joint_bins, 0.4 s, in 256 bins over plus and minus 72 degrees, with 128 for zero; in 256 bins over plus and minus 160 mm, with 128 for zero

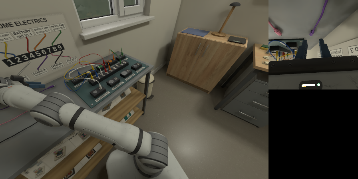R joints -52 59 30 -49 101 -80, 615 444 851, 47 -60 -64, 79 61 1, 30. Torso joints 212. Base. Camera -3 116 1245, 63 -29 -71, -42 -91 0

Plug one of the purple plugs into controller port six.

128 129 127 128 128 127 70 128 128 128 128
